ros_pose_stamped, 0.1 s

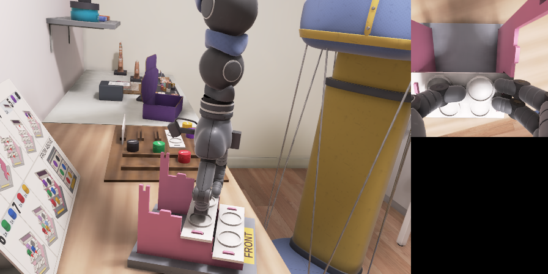R 789 47 861, 0 -1 -100, -82 -58 0, 39, tips 0 -31 158, 15 31 161, -15 30 161. Base. Camera 1211 423 1198, -69 -64 -34, -71 70 10
pose: {position: {x: 0.7887, y: 0.0466, z: 0.8607}, orientation: {x: 0.889, y: -0.459, z: 0.001, w: 0.002}}
gripper: {position: 0.0394}
thumb: {thumb_x: 0.0000, thumb_y: -0.0314, thumb_z: 0.1576}
index: {index_x: 0.0152, index_y: 0.0310, index_z: 0.1606}
middle: {middle_x: -0.0152, middle_y: 0.0299, middle_z: 0.1606}
base: {forward: 0.0000, left: 0.0000, turn_left: 0.000}

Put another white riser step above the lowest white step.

pose: {position: {x: 0.7886, y: 0.0465, z: 0.8598}, orientation: {x: 0.889, y: -0.459, z: 0.001, w: 0.002}}
gripper: {position: 0.0420}
thumb: {thumb_x: 0.0000, thumb_y: -0.0323, thumb_z: 0.1578}
index: {index_x: 0.0152, index_y: 0.0324, index_z: 0.1611}
middle: {middle_x: -0.0152, middle_y: 0.0308, middle_z: 0.1608}
